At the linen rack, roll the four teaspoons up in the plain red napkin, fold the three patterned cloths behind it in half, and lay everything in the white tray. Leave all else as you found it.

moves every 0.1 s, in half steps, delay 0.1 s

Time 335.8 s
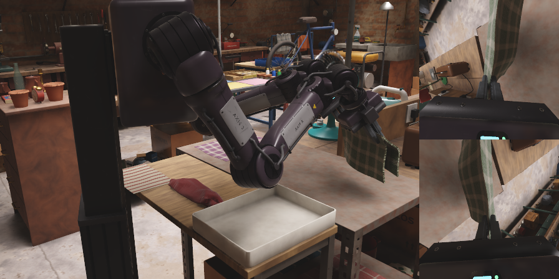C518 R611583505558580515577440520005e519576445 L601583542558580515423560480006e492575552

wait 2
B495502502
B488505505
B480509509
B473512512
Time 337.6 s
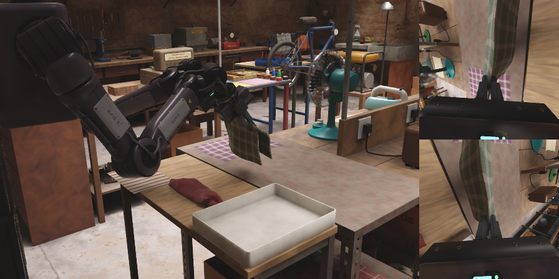C518 R524583543553580528571440536005e451576464 L506583578554580528429560463006e402575563

B442524526
B445522524
B449520523
B454519521
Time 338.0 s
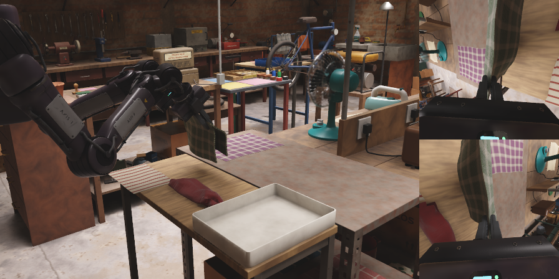C518 R491583552551580532568440542005e425576467 L471583585551580532432560458006e368575561

B460517518
B466514515
B472512512
B479509509
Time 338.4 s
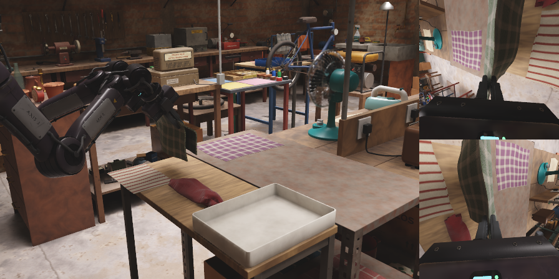C518 R469583557549580535566440545005e406576469 L447583589550580534435560454006e344575559

B487506506
B495502503
hold
hold
